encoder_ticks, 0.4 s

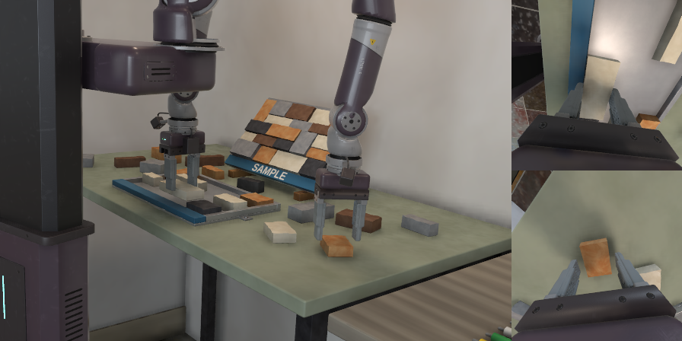R joints 52 70 9 111 0 -10 -95, 243 -425 37, -1 1 -100, -67 74 1, 65. L joints -43 49 41 98 0 -8 -62, 262 -3 57, 0 0 -100, 96 -27 0, 48. Torso joints 901. Base. Camera -817 -956 413, 80 55 -22, 58 -82 5
2642,2849,2145,3314,2053,1936,967,65,1554,2607,2516,3159,2047,1954,1339,48,901,0,0,2048

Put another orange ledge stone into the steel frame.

2644,2868,2148,3296,2052,1931,966,65,1550,2644,2519,3129,2048,1944,1342,35,902,0,0,2048
